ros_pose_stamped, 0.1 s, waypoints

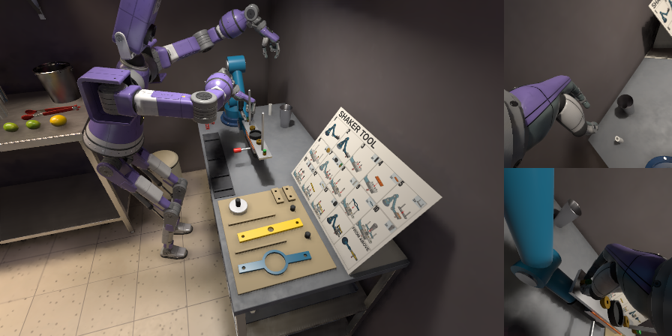R 527 63 166, 8 -33 -94, 97 25 0, 2, tips 15 34 124, 16 57 125, 7 45 63, -11 43 56. L 645 372 362, 0 0 -100, -98 18 0, 20, tips 16 -22 124, 15 -72 126, 6 -43 74, -10 -40 66. Base. Camera 557 -1034 796, -1 76 -65, 100 1 -1
right_pose: {position: {x: 0.5268, y: 0.0626, z: 0.1662}, orientation: {x: 0.604, y: 0.778, z: -0.107, w: 0.135}}
right_gripper: {position: 0.0023}
right_thumb: {thumb_x: 0.0151, thumb_y: 0.0336, thumb_z: 0.1240}
right_index: {index_x: 0.0160, index_y: 0.0567, index_z: 0.1253}
right_middle: {middle_x: 0.0066, middle_y: 0.0450, middle_z: 0.0626}
right_ring: {ring_x: -0.0107, ring_y: 0.0429, ring_z: 0.0557}
left_pose: {position: {x: 0.6446, y: 0.3723, z: 0.3616}, orientation: {x: -0.638, y: 0.770, z: -0.001, w: 0.001}}
left_gripper: {position: 0.0204}
left_thumb: {thumb_x: 0.0156, thumb_y: -0.0222, thumb_z: 0.1242}
left_index: {index_x: 0.0151, index_y: -0.0719, index_z: 0.1256}
left_middle: {middle_x: 0.0061, middle_y: -0.0432, middle_z: 0.0738}
left_ring: {ring_x: -0.0099, ring_y: -0.0404, ring_z: 0.0658}
base: {forward: 0.0000, left: 0.0000, turn_left: 0.000}

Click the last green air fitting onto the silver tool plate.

right_pose: {position: {x: 0.5268, y: 0.0626, z: 0.1682}, orientation: {x: 0.602, y: 0.780, z: -0.102, w: 0.136}}
right_gripper: {position: 0.0005}
right_thumb: {thumb_x: 0.0177, thumb_y: 0.0498, thumb_z: 0.1188}
right_index: {index_x: 0.0187, index_y: 0.0408, index_z: 0.1189}
right_ring: {ring_x: -0.0108, ring_y: 0.0429, ring_z: 0.0556}
left_pose: {position: {x: 0.6455, y: 0.3721, z: 0.3610}, orientation: {x: -0.642, y: 0.767, z: -0.001, w: 0.001}}
left_gripper: {position: 0.0199}
left_thumb: {thumb_x: 0.0159, thumb_y: -0.0220, thumb_z: 0.1240}
left_index: {index_x: 0.0150, index_y: -0.0720, index_z: 0.1255}
left_middle: {middle_x: 0.0057, middle_y: -0.0435, middle_z: 0.0732}
left_ring: {ring_x: -0.0099, ring_y: -0.0408, ring_z: 0.0654}
